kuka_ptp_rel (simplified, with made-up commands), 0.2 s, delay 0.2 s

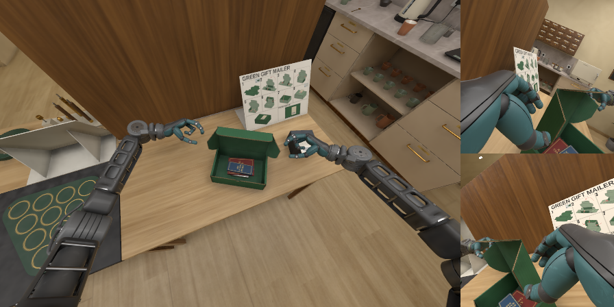R joints 36 64 -52 88 156 -43 -35, 551 -241 973, -13 89 -44, 93 26 25, 38, tips 15 20 124, 24 74 125, 7 74 125, -10 40 66. L joints 42 31 -32 64 118 -67 -19, 614 138 976, -35 -83 -44, -85 48 -23, 39, tips 15 -20 124, 24 -74 125, 7 -74 126, -10 -41 66. Torso joints 357. Base. Head 0 60. Camera 227 0 1504, 50 0 -87, 0 -100 0

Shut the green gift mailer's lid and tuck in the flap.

R: PTP_REL {A1 -0.67, A2 -3.56, A3 2.41, A4 -0.10, A5 -5.16, A6 1.38, A7 3.58}
R: GRIP(38.6)
L: PTP_REL {A1 0.05, A2 -1.72, A3 -0.75, A4 0.46, A5 -0.68, A6 2.03, A7 0.55}
L: GRIP(39.3)
